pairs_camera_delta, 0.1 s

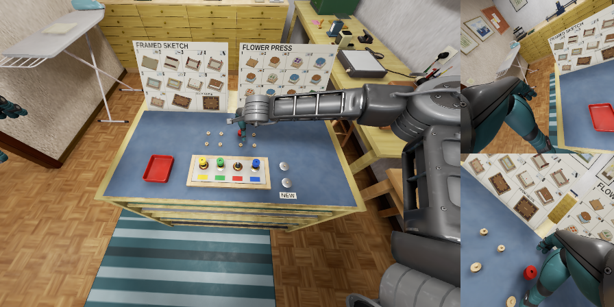R 47 -108 668, 0 53 85, -15 -84 53, 96, tips 15 -11 123, 24 104 124, 6 106 126, -10 41 64. L -412 -41 283, 0 53 85, 41 77 -49, 96, tips 15 12 123, 21 -106 124, 4 -106 125, -13 -107 122. Base. Head -24 58. Camera 1431, 0 -53 -85

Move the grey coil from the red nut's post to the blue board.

R: position x=-3 y=+11 z=-24 rotation rx=+0.0 ry=+0.0 rz=-0.1 thumb thumb_x=+0 thumb_y=-1 thumb_z=+0 index index_x=+0 index_y=+1 index_z=+1 middle middle_x=+0 middle_y=+1 middle_z=+0 ring ring_x=+0 ring_y=+0 ring_z=+1 | L: position x=+0 y=+0 z=+0 | base forward=+0 left=+0 turn_left=+0.0
